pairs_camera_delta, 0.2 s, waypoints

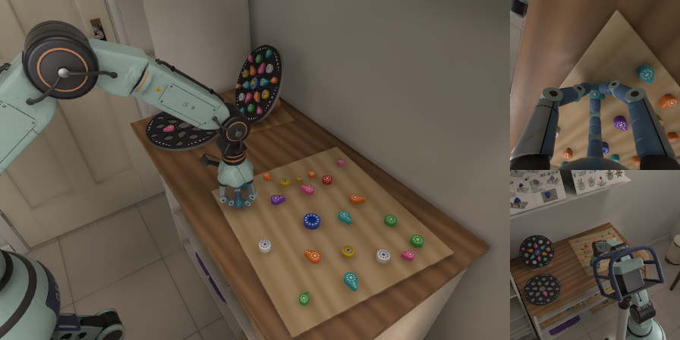R -45 84 952, 4 75 66, 81 -41 41, 15, tips 0 -15 146, 14 7 145, -13 8 146. Base. Camera 721, -5 -75 -66

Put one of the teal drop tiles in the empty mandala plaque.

position x=-1 y=-8 z=-6 grip=-15 thumb thumb_x=+0 thumb_y=+15 thumb_z=-8 index index_x=-19 index_y=-10 index_z=-12 middle middle_x=+19 middle_y=-12 middle_z=-13
